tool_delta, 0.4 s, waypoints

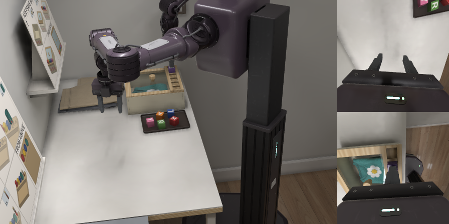R -33 955 1987, 0 100 0, 99 0 12, 0. L -260 899 1504, 0 100 0, 99 0 -12, 58. Base. Camera 1096, -3 52 85, 100 5 0

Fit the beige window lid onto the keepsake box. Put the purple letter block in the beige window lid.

R499501515 L500501500 B500500500
